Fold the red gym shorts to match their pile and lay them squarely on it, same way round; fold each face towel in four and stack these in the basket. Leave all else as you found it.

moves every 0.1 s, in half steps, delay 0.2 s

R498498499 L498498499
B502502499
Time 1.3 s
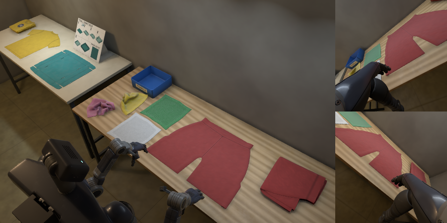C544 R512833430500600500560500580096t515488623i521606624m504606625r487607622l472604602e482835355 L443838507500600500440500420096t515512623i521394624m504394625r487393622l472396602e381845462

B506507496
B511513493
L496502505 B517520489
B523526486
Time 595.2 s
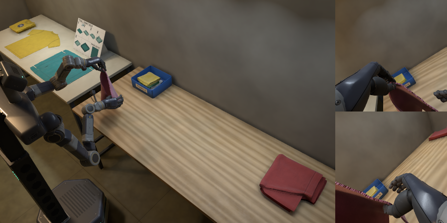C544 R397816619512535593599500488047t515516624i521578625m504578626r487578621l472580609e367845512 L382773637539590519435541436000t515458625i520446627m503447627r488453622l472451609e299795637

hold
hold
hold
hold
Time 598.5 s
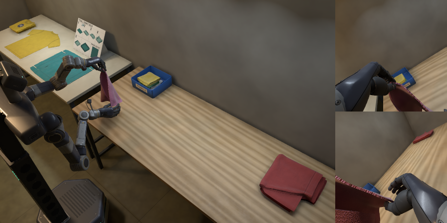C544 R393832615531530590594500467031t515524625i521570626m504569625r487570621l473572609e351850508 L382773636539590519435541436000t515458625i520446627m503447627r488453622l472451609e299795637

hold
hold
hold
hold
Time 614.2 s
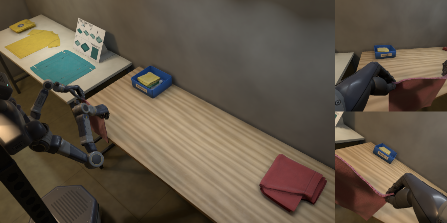C544 R381828587498599516567489574000t516538625i522551626m505549625r487547622l472549609e382823497 L337825631554574460433510426000t515458625i520446627m503447627r488453622l472451609e250844595

R537512540496500505500 L535514540496498505500
R536512538496500505500 L535514540496500505500
R536512538496500505500e511476529 L535512540497500503500
R536512538497500503500 L533512539497498503500
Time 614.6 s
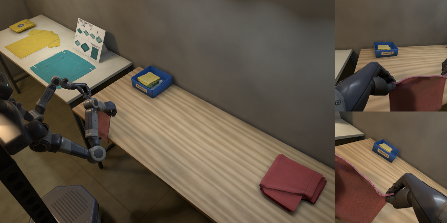C544 R389831597494599511567496574000t516538625i522551626m505549625r487547622l472549609e384820503 L346829640551575457433504426000t515458625i520446627m503447627r488453622l472451609e255839603

R532512536497500501500 L533512534497498503500e516474529
R531512534 L529512533
R528510530500502500500 L527510532
R526508529 L526510529
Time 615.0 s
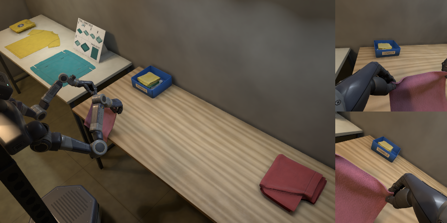C544 R397835605491599508567500575000t516538625i522551626m505549625r487547622l472549609e385815509 L353832649550574455433500426000t515458625i520446627m503447627r488453622l472451609e259834609

R525508527 L525510528
R524508526 L524508526
R521508522 L521506522
R520508520 L517506521
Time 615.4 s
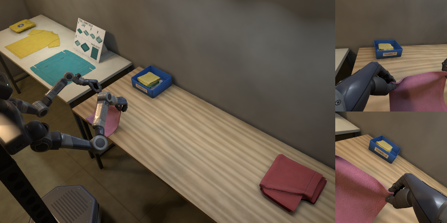C544 R403837612491599508567500574000t516538625i522551626m505549625r487547622l472549609e385813515 L360835655550574455433500426000t515458625i520446627m503447627r488453622l472451609e263830613

R516506518 L516506518
R513502515 L513504515
R507500508 L506502507
hold
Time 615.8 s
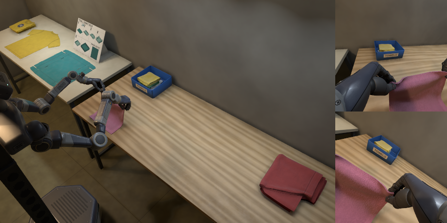C544 R408839617491599508567500574000t516538625i522551626m505549625r487547622l472549609e385811518 L364837660550574455433500426000t515458625i520446627m503447627r488453622l472451609e266827615

hold
hold
L499498497
hold
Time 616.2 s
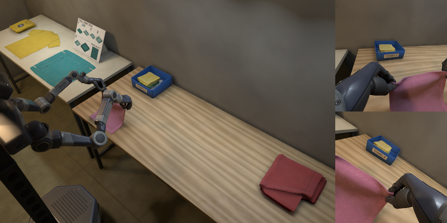C544 R409839618491599508567500574000t516538625i522551626m505549625r487547622l472549609e385811519 L364837661550574456433500425000t515458625i520446627m503447627r488453622l472451609e266826615

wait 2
R497508497503500499500 L497506497503500497500
R497516497504500495500 L495514496504500495500
R497520497505500494500e499512488 L495520496505500494500
R496520498507498494500 L494520495507500494500
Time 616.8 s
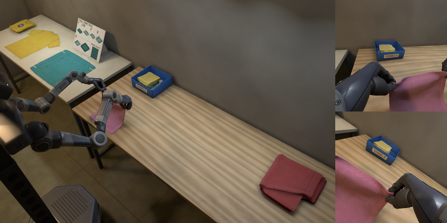C544 R408841618492599509567498574000t516538625i522551626m505549625r487547622l472549609e384813517 L364838661551574457433502425000t515458625i520446627m503447627r488453622l472451609e266828613

R497522497508500493500 L492520494510500493500
R495520496508500493500 L491518491510500491500
R494514495510500493500 L490512489509500491500
R493508492510500491500 L488506488509500491500
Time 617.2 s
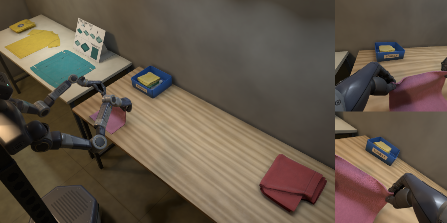C544 R408846618498599515567490574000t516538625i522551626m505549625r487547622l472549609e383817514 L363843660555574462434511426000t515458625i520446627m503447627r488453622l472451609e263833609

R490506489511500490500 L485504485511500490500
R485502485511500490500 L482500481511500490500
R483500479511500490500 L478498475511500490500
R479502478511500490500 L475498473512500488500
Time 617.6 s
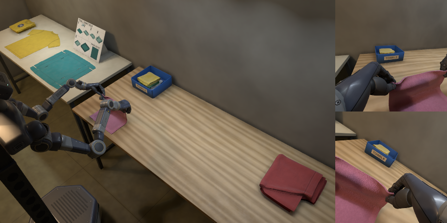C544 R407848616504597523566481573000t516538625i522551626m505549625r487547622l472549609e380823508 L361845657560573467435521427000t515458625i520446627m503447627r488453622l472451609e259839603

R476502474511500490500 L474502471512500488500
R475502472512500488500 L474504471514500489500
R474506471512500488500e467534461 L471506467514502489500
R472510470511500490500e463534460 L468512464511502490500
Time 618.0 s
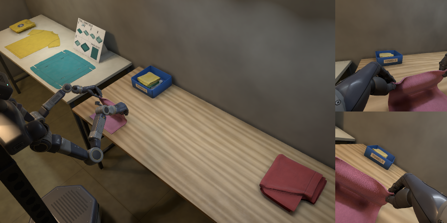C544 R403848611512594531564469570000t516538625i522551626m505549625r487547622l472549609e374832500 L356845652566570474437533429000t515458625i520446627m503447627r488453622l472451609e254845593

R473514468511500490500 L467518466511500490500
R471520467512500488500 L468522464511500490500
R471522467512500488500 L470524465511500490500
R472524470511500490500 L470526469511500490500
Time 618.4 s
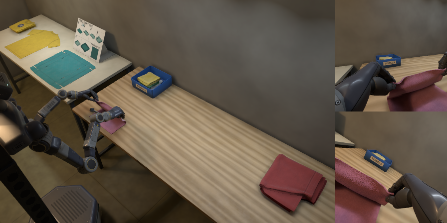C544 R396851604521589541560455566000t516538625i522551626m505550625r487547622l472549609e363841490 L349849644573566481441546434000t515458625i520446627m503447626r488453622l472451609e248850580

R473526473510500491500 L473526473511500490500
R476526474510498491500 L476528474509502491500
R480528476509500491500e416520482 L479528478508502493500
R483528479508500493500e428512485 L483530479508500493500
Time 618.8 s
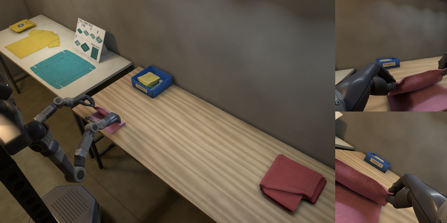C544 R391856599527584548557447563000t516538625i522551626m505550625r487547622l472549609e343849483 L343854638577562486444555438000t515458625i520446627m503447626r488453622l472451609e245851567

R486526483507500494500e450506484 L484528482507500494500
R488526484507500494500e472500479 L485526485507500494500
R489524484505500494500e489498475 L488524488
R489524486504500495500e496496479 L490524489503500497500
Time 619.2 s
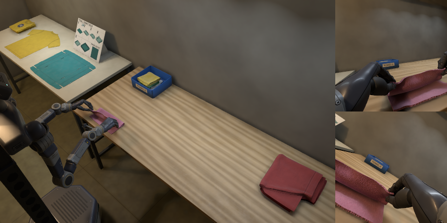C544 R388862595532578553553439559000t516538625i522551626m505550626r487547622l472549609e331850480 L340861634580559490448562441000t515457625i520446627m503447626r488453622l472451609e244852561

R490522489e499496482 L491520490503500497500
R493518490503500499500e499498488 L493518492503500497500
R494510495e499498493 L495512496
R497504497
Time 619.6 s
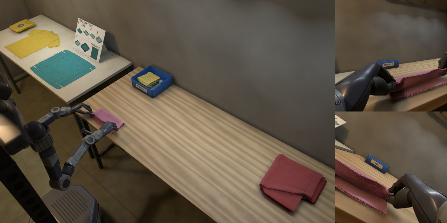C544 R386866593534576555551436557000t516538625i522551626m505550626r487547622l472549609e330849476 L338865632581557491449564443000t515457625i520445627m503447626r488453622l472451609e243851558

L499498497
hold
hold
hold
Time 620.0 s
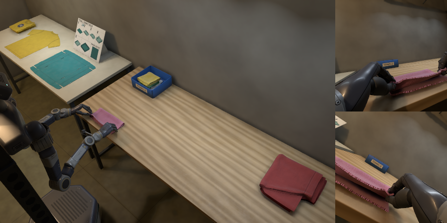C544 R386867593534576556551436557000t516538625i522551626m505550626r487547622l472549609e330849475 L338866632582557491449564443000t515457625i520445627m503447626r488453622l472451609e243851557

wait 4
R498498499t503534484 L500496500t504469484i499521491m501510494
R498494499t502522490i498491496m500499497r500506501l499505501 L500494500t502481491i500512495m501504497r499494500l499495501
R500492500t500502497i499505499m499511500r500513501l499512501e512500497 L500494500t501502498i501497498m501492499r500488500l499486501
R501494498t499488499i499514499m499513500r500521502l500518500e517498497 L498494499t500516500i500490499m501491498r500485500l500478501
R501494498t499486500i499514499m500512500r500514499e512498497 L499492497t499518500i499486500m501488499r500484501l501484500
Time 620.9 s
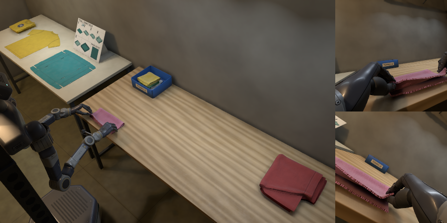C544 R386866593534576556551436557000t516539624i521554626m505553625r487553622l471554610e331849475 L338865632582557491449564443000t516458624i522444626m503445626r487448622l471446610e243851558

R498492499t499486501i500513499m500510500r500509499l501505499e510498498 L499494497t500517500i499488499m500490500r500490500l501493499
Rt500494500i500505500m500506500l501504499 Lt500506500i500495500m500494501l501498499
Rt500499500m500503500 L498498499i500500499
Ri500499500 Lt500498500
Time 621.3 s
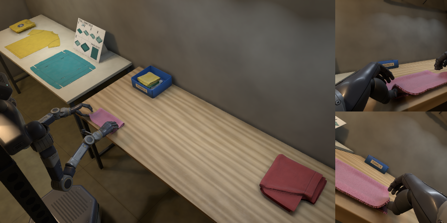C544 R386865593534576556551436557027t515525624i521569625m504567625r487568622l472566609e334849474 L338864632582557491449564443028t515475624i521431625m504433625r487433622l472431610e243851558

Ri500499500 Li500501500
Rl500501500 Lt500499500
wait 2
R493498492 L493498492
R488498484e516492479 L485498485
R484496477e527486468 L479494479
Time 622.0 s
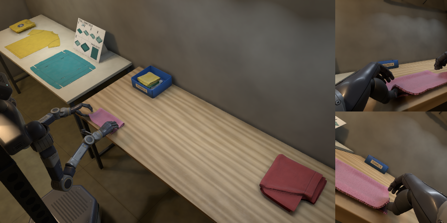C544 R386865593534576556551436557027t515526624i521568625m504568625r487568622l473570609e334848473 L338864632582557491449564443026t515474624i521432625m504432625r487433622l472430610e243851557

R478494475e533482466 L476490476499500502500
R477488472497500501500e538478464 L476482476497500503500
R475482472497500503500e546474466 L479474478494500504500
R478478475496500505500e551474475 L488472484494500508500
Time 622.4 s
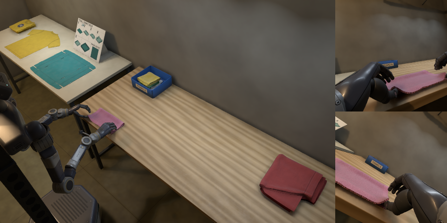C544 R382864588534576555551436557027t515526624i521568625m504568625r487568622l473570609e341845466 L333863627581558491448564442026t515474624i521433625m504433625r487433622l472430610e242850550

R486474483493500506500e552476486 L494472493496498514500
R491470491490500509500e546482501 L499470497497496516500
R495468498489500510500e536488512 L501468498496494518500
R496468498489500510500e532492517 L501470498494494517500
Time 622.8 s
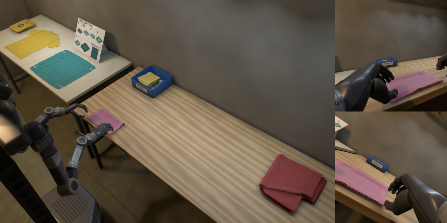C544 R378859583531580552554441560027t515526624i521568625m504568625r487568622l473570609e352839462 L331857624576564490444557440026t515474624i521433625m504433625r487433622l472430610e241850548

R496468498489500510500 L501470498495494515500
R496470500489500510500 L502474496496496514500
R496470500489500510500 L502476496496496514500
R497472501490500509500 L502478496496496514500
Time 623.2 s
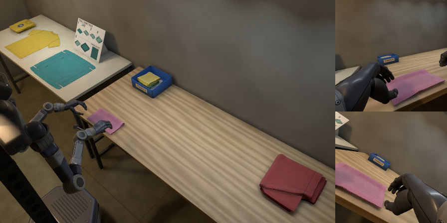C544 R377853583524586544559451565027t515526624i521568625m504568625r487568622l473570609e359838467 L331851624568573491440547435026t515474624i521433625m504433625r487433622l472430610e242851551

R497474501490500507500 L502480496497496512500
R498478499493500506500 L501484498498496510500
R498482499496500505500 L501488498499498508500
R498488499 L501492498
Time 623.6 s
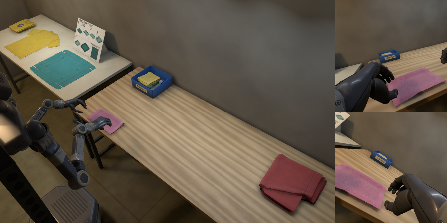C544 R376847583518591537561460568027t515526624i521568625m504568625r487568622l473570609e363837472 L331847624561579491438540432026t515474624i521433625m504433625r487433622l472430610e242851556

hold
R498498499500500500500
hold
hold
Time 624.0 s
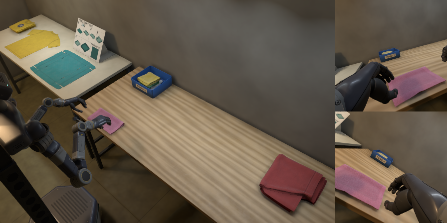C544 R376845583516592536562462569027t515526624i521568625m504568625r487568622l473570609e365836473 L332846624559580491438538431026t515474624i521433625m504433625r487433622l472430610e242851558

L509500509502500501500
L521500521505500504500
L530502526507500508500
L534504531507500508500
L538508532509502509500
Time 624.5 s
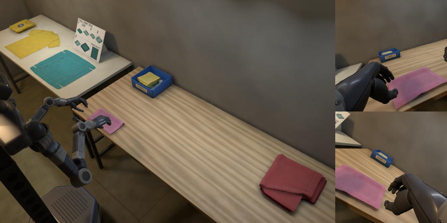C544 R376846583516592536562462569027t515526624i521568625m504568625r487568622l473570609e365836473 L335846627557582492437538432026t515474624i521433625m504433625r487433622l472430610e244852564

L541512536511502509500
L541518536511502509500
L541522536511502509500
L540524533513502510500e516488547
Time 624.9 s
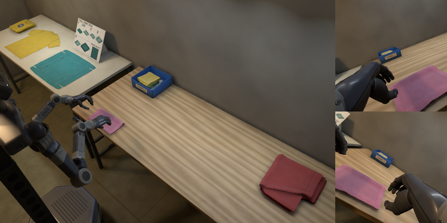C544 R377846583516592536562462569027t515526624i521568625m504568625r487568622l473570609e365836473 L344849635551586498433538436026t515474624i521433625m504433625r487433622l472430610e248850576

L536526532513502510500
L532530532515500511500
L530532526515502511500
L523534517513502510500
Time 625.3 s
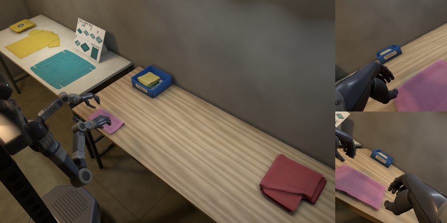C544 R377846583516592536562462569027t515526624i521568625m504568625r487568622l473570609e364836473 L353855643543590505429538441026t515474624i521433625m504433625r487433622l472430610e252848585

L517536512512502508500
L508536506509500504500
L501530503504500502500
L498516499
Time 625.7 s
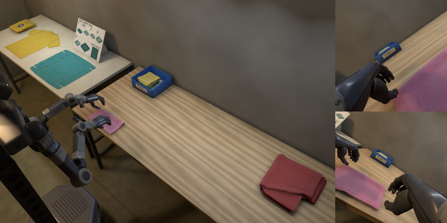C544 R377846583516592536562462569027t515526624i521568625m504568625r487568622l473570609e364836473 L357863647537592513425537445026t515474624i521433625m504433625r487433622l472430610e255847587

hold
hold
L501498503
L502498505
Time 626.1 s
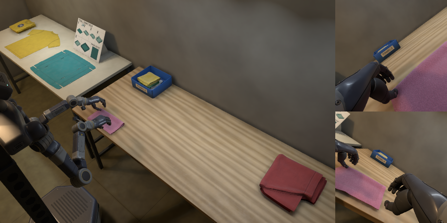C544 R376846583516592536562462569027t515526624i521568625m504568625r487568622l473570609e364836473 L358866648536592514425538446026t515474624i521433625m504433625r487433622l472430610e254847587

L504498506
L506500507
L507498508
L507498508
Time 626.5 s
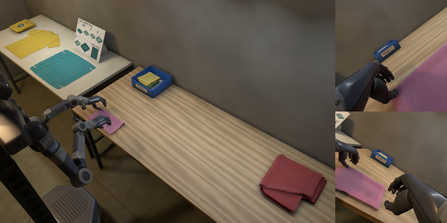C544 R377846583516592536562462569027t515526624i521568625m504568625r487568622l473570609e364836473 L359867649536592514425537446026t515474624i521433625m504433625r487433622l472430610e255846589

L506500507
L502498505
hold
hold
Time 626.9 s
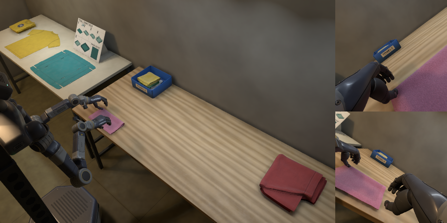C544 R377846583516592536562462569027t515526624i521568625m504568625r487568622l473570609e364836473 L360867651536592514425538446026t515474624i521433625m504433625r487433622l472430610e257845590

hold
R497500501498494499500t500491500i500509500m500509500r501509500l500509500 L501484498499504502500t500509500i500491500m500491500r500491500l500491499
R496500505496490500500t500485500i500515500m500515500r501511500l500515500 L502470496500508504500t500516500i500485500m500486500r501489500l501487500
R495500506494486499500r501511500 L502464496501510507500m500486500r500489500
R494500508494484499500r500508499l500507500 L503466497500512509500r500491500l500494500
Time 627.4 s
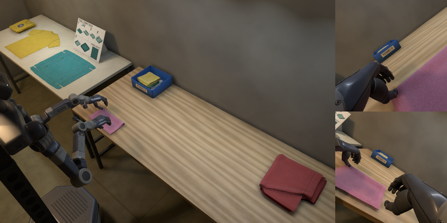C544 R376846583515592535560463571035t515522624i521572625m504572625r487573622l473575609e366835473 L361864651536593513423537447034t515478624i521428625m504428626r487428622l472425609e257845592

R494500508494482499500 L504472495500514509500t500503500l499497500
R494502508494480499500l500501500 L505482494501516507500
R493502510493478497500r500501500 L506486492501518507500
R490502513494476495500 L507486490501520507500
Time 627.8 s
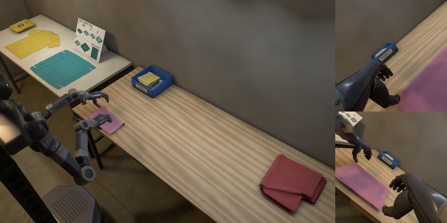C544 R375846585511594532550467580056t515511624i521582625m504583625r488583621l472585609e373830474 L362858650531595510416532455057t515489624i521418625m504417625r487417622l472415610e259841598

R490502513493476497500 L508486488503522508500
R488502512491474496500 L509488484503522508500
R489504515492472494500 L510488483503522508500
R488506517492470494500e540450518 L511490481503524508500
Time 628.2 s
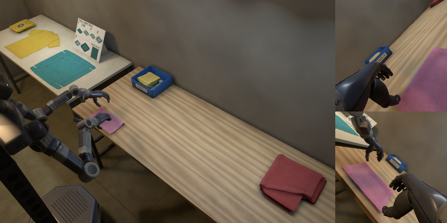C544 R373847588508596528533471590057t515511624i521582625m504583625r488583621l472585609e381822476 L363856648526596507409527470057t515490624i521418625m504417625r487417622l472415610e262838603

R487506518491470496500e540448522 L513490480503524508500
R486506518491470496500e536448527 L514492478502524510500
R485506519492470494500e534448533 L512494479504526511500
R485506519492470494500e530448535 L512494479505526509500
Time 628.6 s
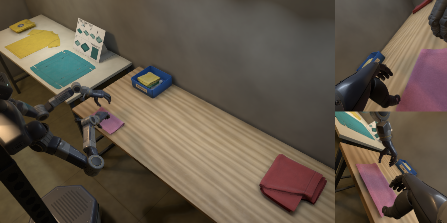C544 R371849592506597523510476597057t515511624i521582625m504583625r488583621l472585609e389811481 L366854643521598505403521488057t515490624i521418625m504417625r487417622l472415610e265833608

R487506520491470496500e524452539 L512496479503526508500
R487506520491468496500 L511498481504526506500
R485510519494468493500 L509502480506524505500
R485510519497470492500 L509504480507524503500
